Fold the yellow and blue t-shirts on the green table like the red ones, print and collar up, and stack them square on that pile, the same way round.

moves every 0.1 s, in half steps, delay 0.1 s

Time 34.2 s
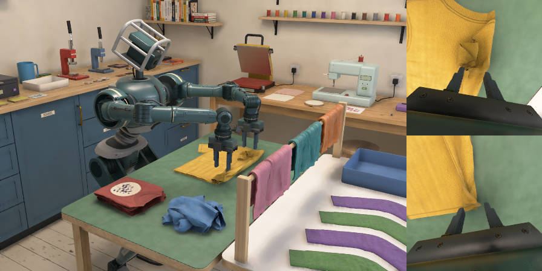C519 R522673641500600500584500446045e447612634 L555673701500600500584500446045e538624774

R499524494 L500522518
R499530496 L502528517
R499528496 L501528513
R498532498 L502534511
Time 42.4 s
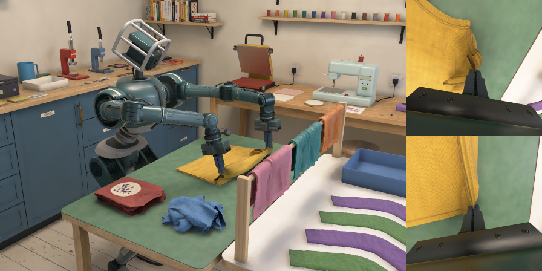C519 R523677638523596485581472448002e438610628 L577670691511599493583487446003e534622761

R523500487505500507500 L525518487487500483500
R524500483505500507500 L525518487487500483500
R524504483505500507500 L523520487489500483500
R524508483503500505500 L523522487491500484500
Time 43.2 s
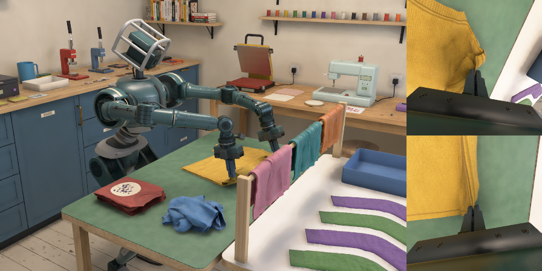C519 R533680631515598490583482447002e450616636 L586680686532592479578461450003e536628766

R512514491502500502500 L510516492496500491500
R507508495 L507510495497500495500
hold
R500500500 L500500500
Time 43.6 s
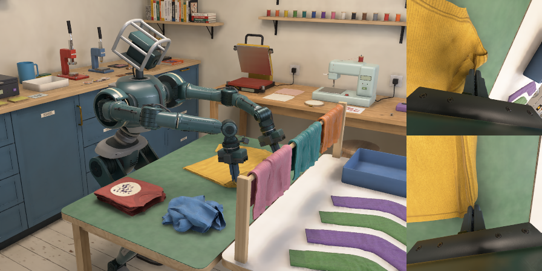C519 R535682630514599491583483447002e452617637 L588683685537590477576456452003e536629766

hold
hold
R500500500 L500500500500500500540
L500500500500500500540
L500500500500500500540
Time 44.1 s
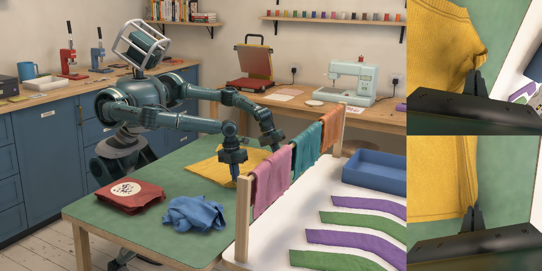C519 R535682630514599491583483447002e452617637 L588682685537590477576456452009e536629766

hold
hold
hold
hold
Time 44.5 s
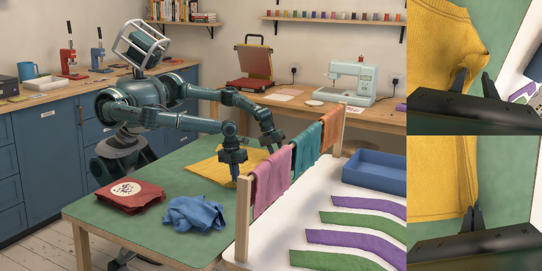C519 R535682630514599491583483447002e452617637 L588682685537590477576456452044e536629766

hold
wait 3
L500486502
L497468503
L494456507498496502500
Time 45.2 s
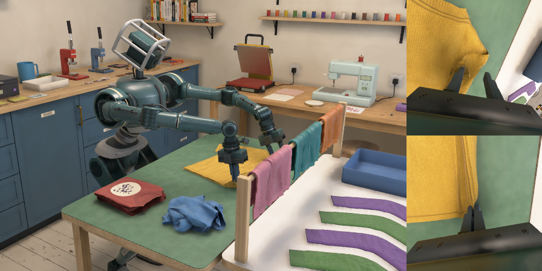C519 R535682630514599491583483447002e452617637 L588680685537590477576456451044e536628767

L492452508497492503500
L489456512496486507500
L489458514496482509500
L488466516495480511500
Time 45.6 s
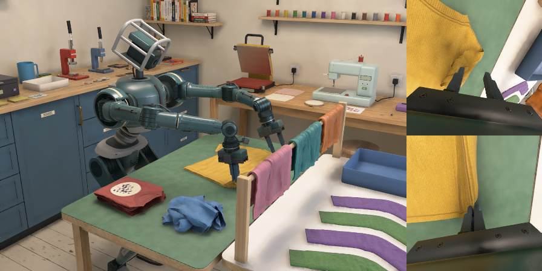C519 R535682630514599491583483447002e452617637 L586670688535591478582458460044e537624769

L488472516495480511500
L490482516498482510500e500482510
Re500500500 L491488514498486508500e500486510
L494496509499490504500
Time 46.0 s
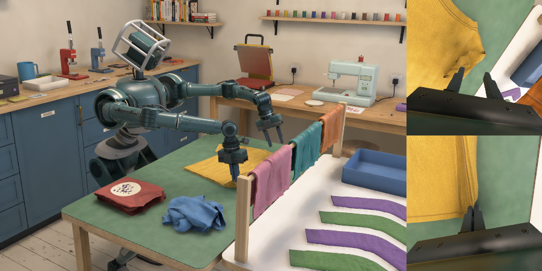C519 R535683630514599491583483447002e452618638 L584666691532593480589463472044e538621771

hold
L500504500500500500500
hold
hold
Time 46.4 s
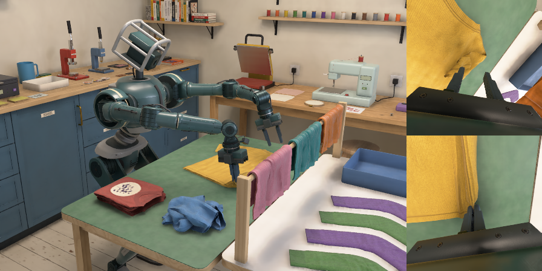C519 R535682630514599491583483447002e452617638 L583666691532593480589464474044e538621772

L500500498502506498488
L500500498505512497500
L499500496507518497500
L499500496509520498500
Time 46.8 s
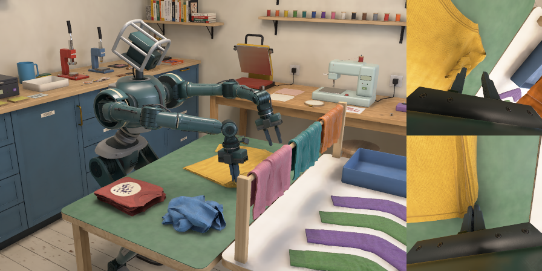C519 R535682630514599491583483447002e452617638 L583666691531593480586464464032e538621771

L499502494511522496500
L499502494512524494500
L499502494512524494500
L499502494512526494500
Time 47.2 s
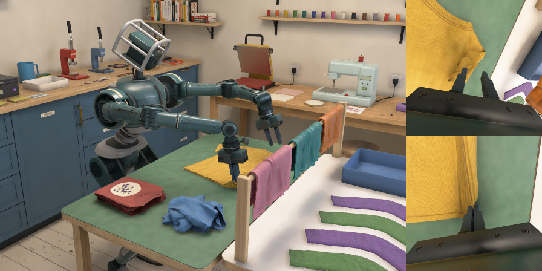C519 R535682630514599491583483447002e452617638 L583666689531593482578464449032e537620768

L497504493512530494500
L499504494513530495500
L499504494513530495500
L498504491514532493500
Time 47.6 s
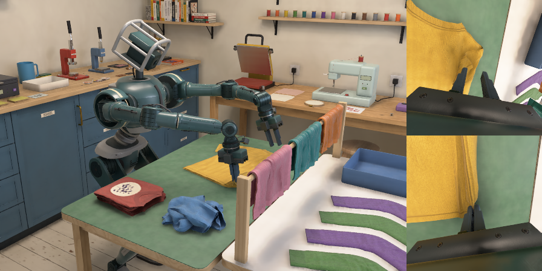C519 R535682630514599491583483447002e452617638 L583667688531594484563467430032e536620766

L499504494514532493500
L499504494514532493500
L498504491513532495500
L498506491515532497500
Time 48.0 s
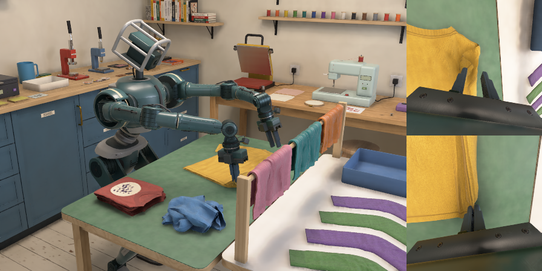C519 R535682630514599491583483447002e452617638 L583667686532594486543473414032e535620763

L499506494515532497500
L499506494515532497500
L499506494515530497500e490492481
L497508493515528497500
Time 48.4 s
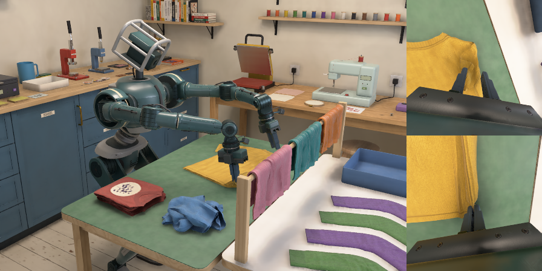C519 R535683630514599491583483447002e452618638 L582669685530595489522482404032e533620759

L499506494513528495500
L499506494511528496500
L499506494511526496500
L499506494511522498500
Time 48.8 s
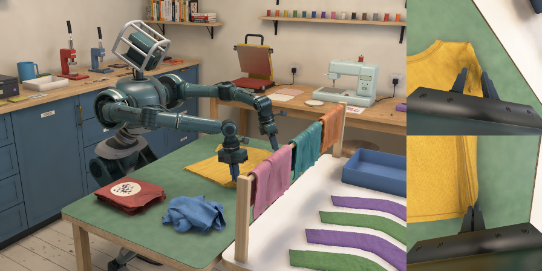C519 R535682630514599491583483447002e452618638 L582670684531595492501491400032e532620756

L499506496511520498500
L499506496511520498500
L498504498509518498500
L498504498507514497500
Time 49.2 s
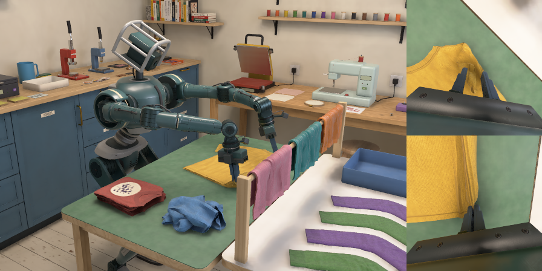C519 R535682630514599491583483447002e452618638 L582671683531595494487498401032e531621753

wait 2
L500500500500500500500
hold
L500500500500500500494
L500502500500494502500
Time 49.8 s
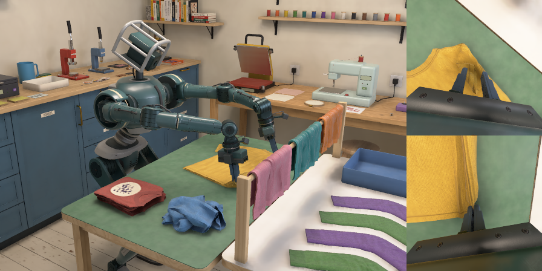C519 R535682630514599491583483447002e452618638 L582672683531595495484500401031e530621753

L500504502499488504500
L500510502501484506500
L500516502501480506500
L500524502501478506500
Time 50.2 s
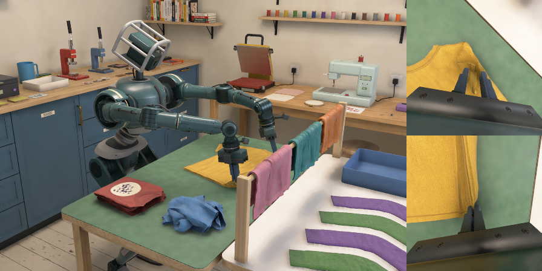C519 R535682630514599491583483447002e452618638 L582674683528596498494499400026e528622749

L499530504498478508500
L500532502499482506500
L500534500501486504500
L500536498502492502500
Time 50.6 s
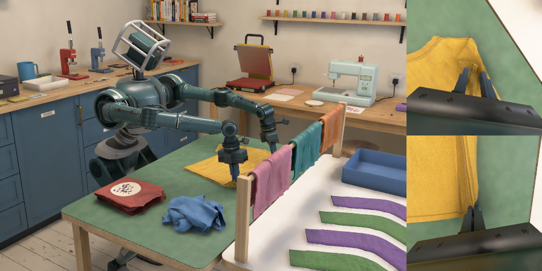C519 R535682630514599491583483447002e452618638 L582680683524597501508499400026e525626744

L502534498
L502522500
hold
hold
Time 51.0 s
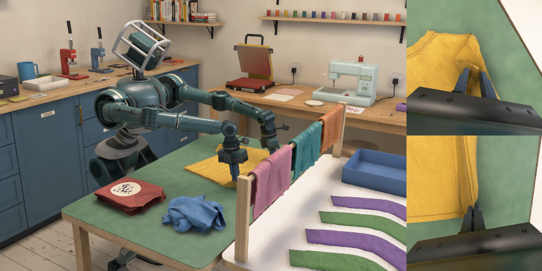C519 R535682630514599491583483447002e452618638 L582685683523597502509500400026e524628742

hold
hold
L502502498
L504506499
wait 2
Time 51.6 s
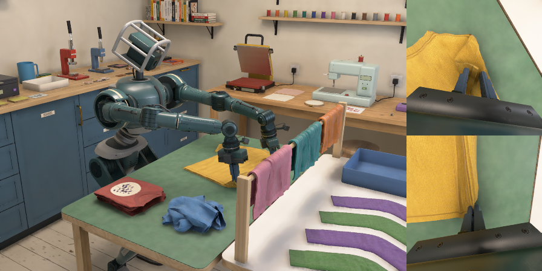C519 R535682630514599491583483447002e452618638 L582686683523597502509499400026e523629741

hold
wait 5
L500500500500500500490
L500500500500500500490
L500500500500500500490
